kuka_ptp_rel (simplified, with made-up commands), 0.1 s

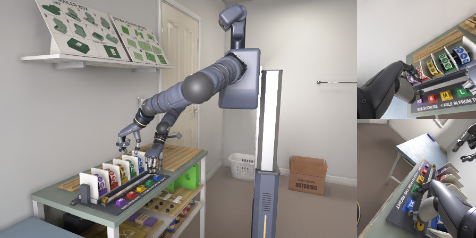R joints 62 0 -109 72 65 -28 3, 419 169 47, -1 0 -100, 17 99 -1, 45, tips 15 16 124, 24 76 125, 7 77 126, -10 40 63, -21 39 59. L joints 45 75 -69 118 36 -52 59, 481 329 192, 0 0 -100, -100 0 0, 35, tips 15 -22 124, 23 -72 125, 6 -72 125, -10 -41 66, -22 -39 59. Torso joints 900. Base. Camera 26 1241 492, 25 -96 -16, -97 -25 0

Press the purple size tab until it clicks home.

R: PTP_REL {A1 0.40, A2 0.40, A3 0.21, A4 0.87, A5 -0.22, A6 -0.40, A7 0.44}
R: GRIP(45.4)
R: SET_ring({ring_x 0.0, ring_y -0.2, ring_z 1.4})
L: PTP_REL {A1 -0.36, A2 -0.17, A3 0.05, A4 -0.09, A5 -0.79, A6 -0.43, A7 1.25}
L: GRIP(28.0)
L: SET_thumb({thumb_x -0.1, thumb_y -2.5, thumb_z 0.0})
L: SET_index({index_x 0.0, index_y 2.5, index_z 0.0})
L: SET_middle({middle_x 0.0, middle_y 2.0, middle_z 0.0})
